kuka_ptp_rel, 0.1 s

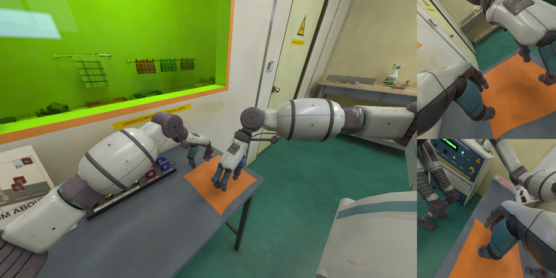R joints 103 96 -77 126 123 -65 -69, 456 -374 76, 1 3 -100, 1 100 3, 56, tips 21 20 154, 30 96 154, 5 96 155. L joints 103 0 -71 87 74 -69 -9, 622 -363 79, 0 -2 -100, 0 100 -2, 56, tips 22 -20 153, 30 -96 155, 6 -97 155. Torso joints 335. Base. Head -42 32. Camera 230 -60 507, 63 -57 -53, -67 -74 0

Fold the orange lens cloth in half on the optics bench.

R: PTP_REL {A1 -0.31, A2 0.31, A3 -0.40, A4 -0.96, A5 0.30, A6 -0.17, A7 -1.53}
R: GRIP(56.2)
L: PTP_REL {A1 1.35, A2 -0.74, A3 -2.23, A4 -1.47, A5 1.28, A6 2.19, A7 0.18}
L: GRIP(56.5)
